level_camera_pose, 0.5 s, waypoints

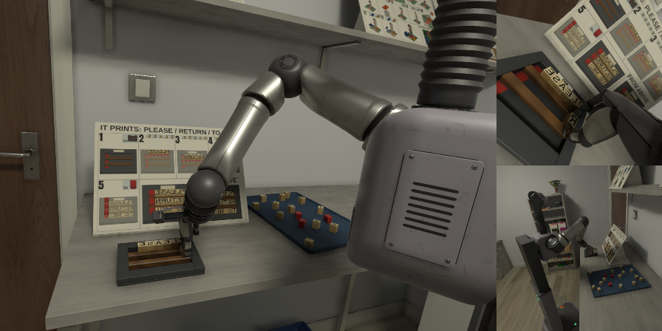R -107 350 615, 0 100 2, -35 -2 94, 15, tips 13 20 104, 14 58 105, 5 37 54, -8 35 48. Base. Camera 379, 2 23 97, 99 -10 0
R473587404500600502465498594015t500500500i500500500m500500500r500500500 B500500500

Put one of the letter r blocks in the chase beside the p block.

R474583404500600502465498594017i500504500m500500501r500500501
